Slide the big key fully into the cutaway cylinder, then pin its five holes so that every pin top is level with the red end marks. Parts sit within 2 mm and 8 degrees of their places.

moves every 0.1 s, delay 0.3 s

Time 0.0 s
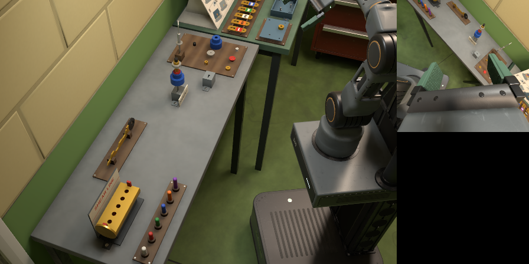C551 R568697519421557476450463578094e613674446

hold
B505500500
B518500500
B534500500
B544500500
B542500500
B530500500
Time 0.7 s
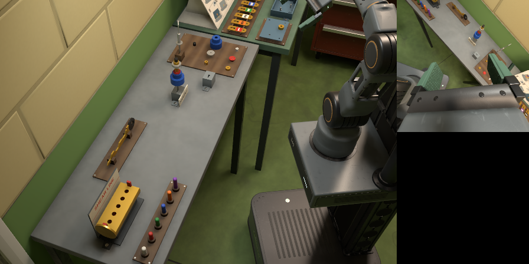C551 R564697519421557476450463578094e610674446

B515500500
hold
hold
hold
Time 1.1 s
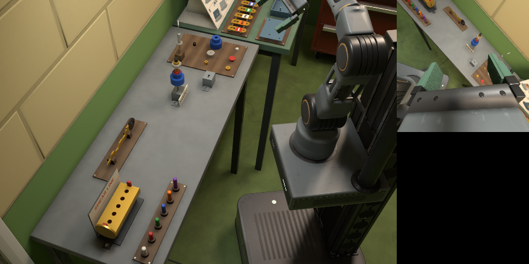C551 R547697517422557476450463578094e594674445

hold
hold
hold
R491503496500499499460
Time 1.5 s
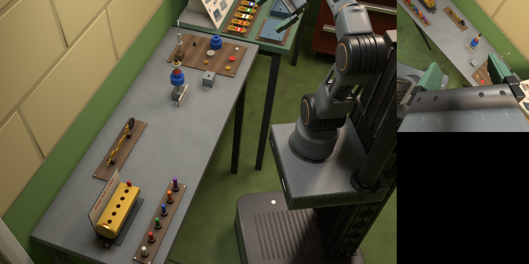C551 R548697517421557476450463578094e593674444

R480507491499497498460
R467512485499495497460
R457516482499494496460
R452518479499493495460
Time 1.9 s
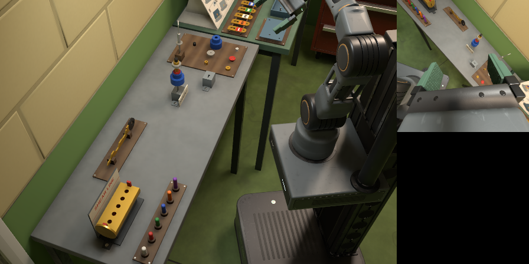C551 R547698516422557476449464578094e594674444

R451518478498493495463
R451518479498493495500
R450519479499493496500
R451521479499493496500
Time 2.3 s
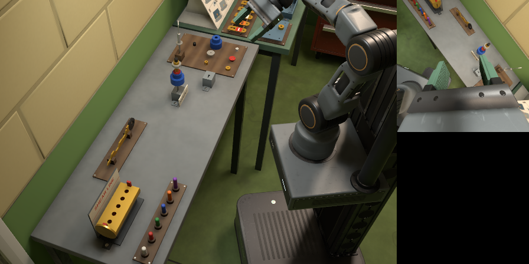C551 R528705508429562467439469573059e601674448

R452523479498492495500
R453525480498492495500
R454527481499493495500
R455529480499493495500
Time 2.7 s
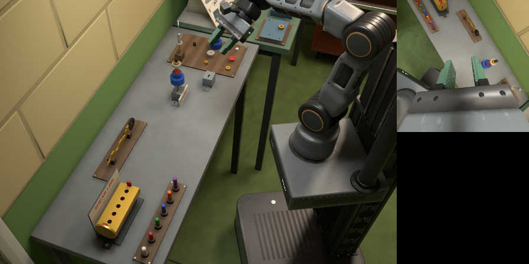C551 R508713498437566459430475566036e601671459

R457531481498493495500
R458534482498492495500
R459536482499492495500
R461538483499492496500
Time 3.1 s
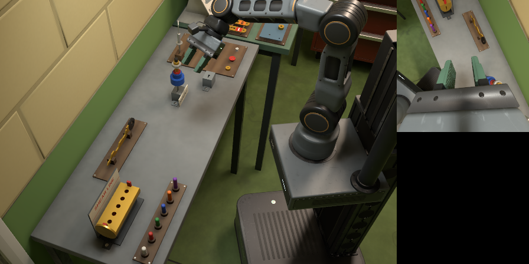C551 R489725490448570451421482558036e588670471

R462540484498492495500
R463543485498493495500
R466544486499493495500
R469545486499493495500
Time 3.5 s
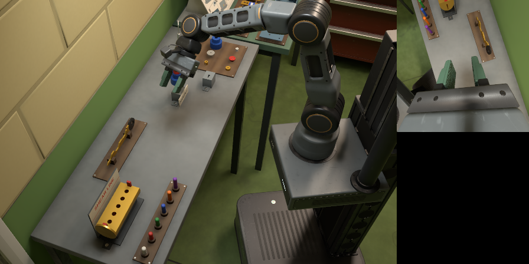C551 R472740482460573444413489549036e569674479

R471544487499493496500
R477536490499495497500
R485525494499496498500
R494512498
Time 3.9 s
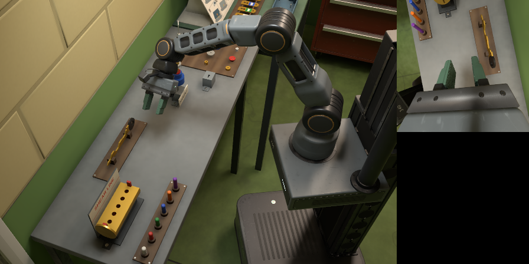C551 R459758476472574440408497539036e549684483

R498504500
hold
hold
R491501507501500499500
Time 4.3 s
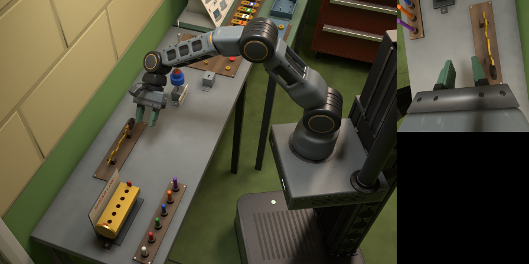C551 R453767474477574437406500535036e538692484

R481502514503500498484
R469508522506500497500
R465514526507500497500
R473527520506500498500
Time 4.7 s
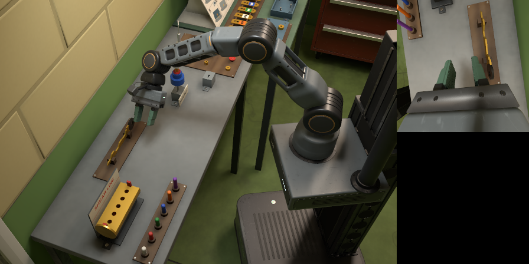C551 R451767475477575438406500535036e538693485

R486536511504501499500
R495533503503501499500
R499522501
R500511500
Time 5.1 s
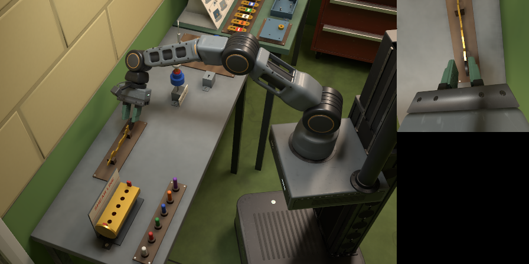C551 R439775484480581445406501535020e527707488

hold
R500500500
R500500500500500500480
hold
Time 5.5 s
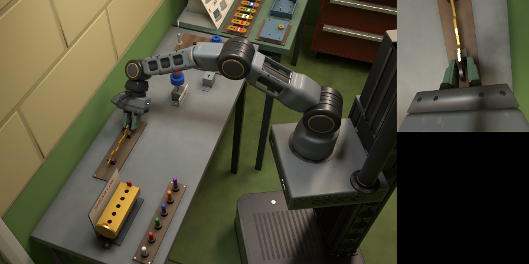C551 R439783484480582447406501535020e524712489

R500500500
hold
hold
hold
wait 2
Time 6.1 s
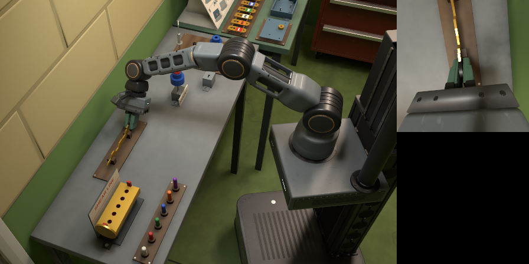C551 R438783484480582447406501535007e524712489

R501490500
R503481498
R513480488
R525487476
R535494467
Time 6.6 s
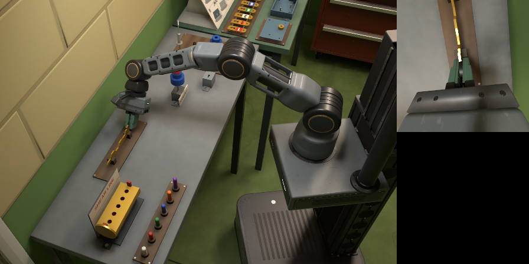C551 R439783484481582447406501535005e525712489

R539500464
R537504465
R531505468
R521507473
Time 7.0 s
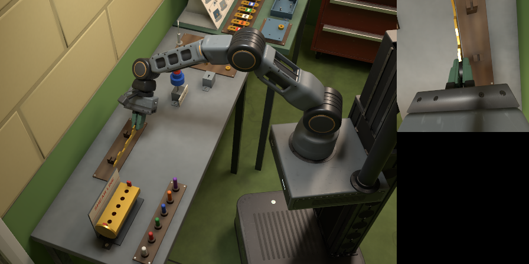C551 R448776476480582447407500536005e532699484

R510508480
R502505490
R500502496
hold
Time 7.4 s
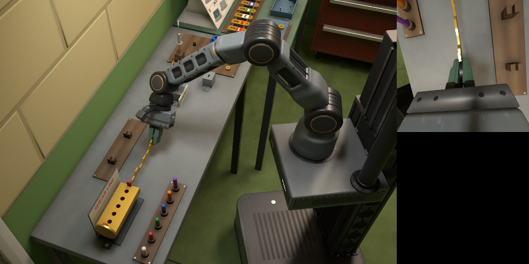C551 R461778462480582447407500535005e540689478

hold
hold
R499500499500499500500
R498500497
R497500496
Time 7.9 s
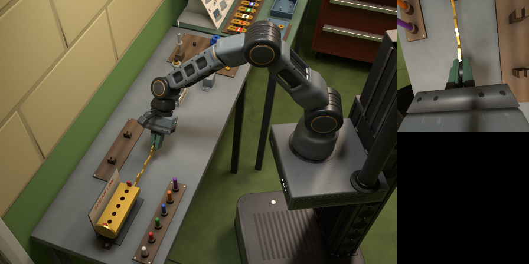C551 R462779460480582447406501535005e540689477

R498500495
R498500495
R498499495
R499499497
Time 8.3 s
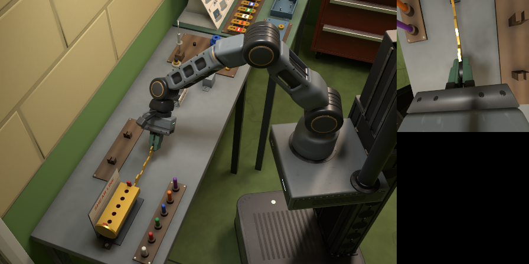C551 R461779458481582447406501534005e539690476

hold
R500500500
hold
R499500499
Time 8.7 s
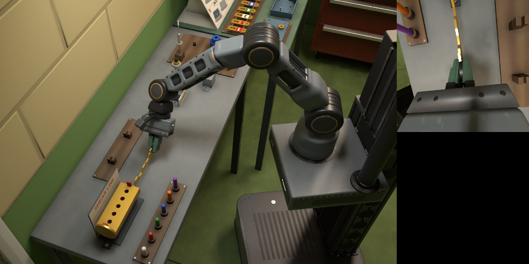C551 R460779457481582447406501534005e539690475

R497500493
R494500485
R491500475
R488500468
R487500465
R486500464
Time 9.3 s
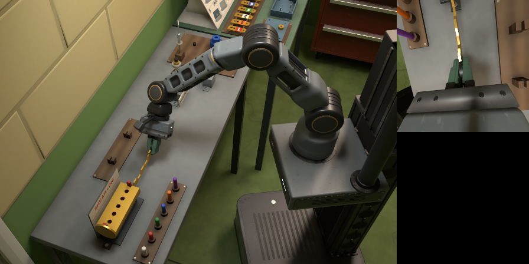C551 R459779455481582446406501535005e538691474

R486500464
R487500465
R489500471
R491500477
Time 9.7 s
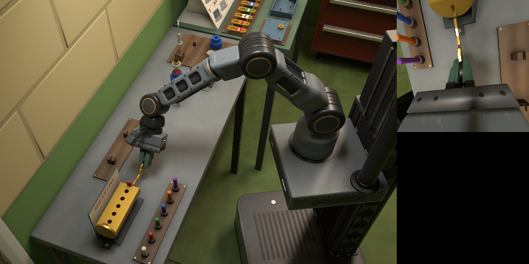C551 R454779440481582447406501535005e535694468

R494500484
R496500489
R498500494
hold
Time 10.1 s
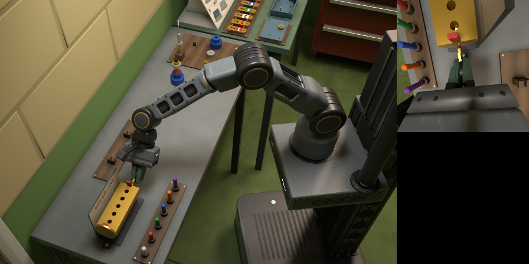C551 R449779428481582447406501535005e532697462

hold
R500500500500500500500
hold
hold
hold
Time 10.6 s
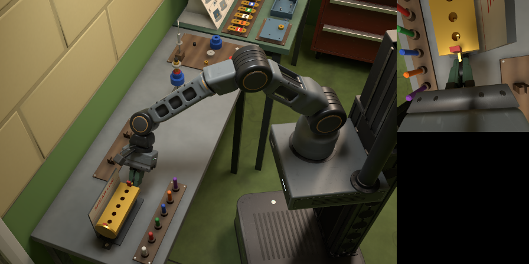C551 R448779425481582447406501535005e532698461

hold
hold
hold
hold
R500500500500500500511
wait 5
R500498501
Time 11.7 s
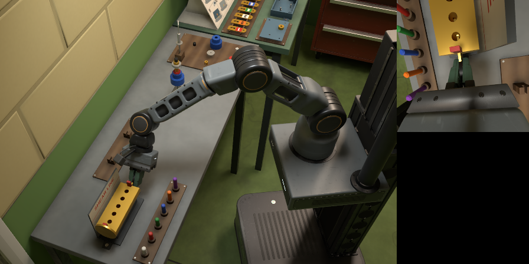C551 R448779425481582447406501535005e532698461

R502491505
R505482509500500500508
R510472508500502500500
R514468500500504500500
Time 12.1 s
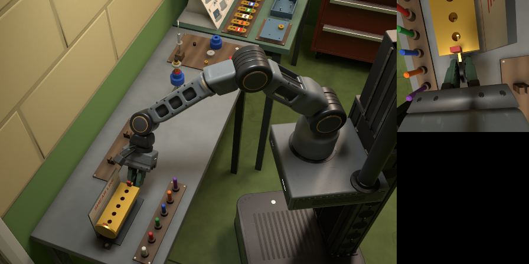C551 R448779425481582447406501535016e532698461

R517475478500506500500
R517487457500508500500
R516496447500510500500
R517500447500510500500
